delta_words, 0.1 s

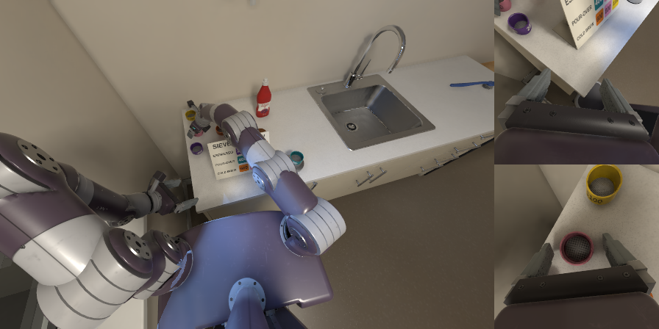R -260 709 621, -45 84 31, 57 0 82, 94. L -227 617 239, 45 74 51, 73 3 -68, 94. Camera 736, 0 87 50, 100 0 0

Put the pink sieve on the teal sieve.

R right 0 tipaway 0 close 39 L right 0 tipaway 0
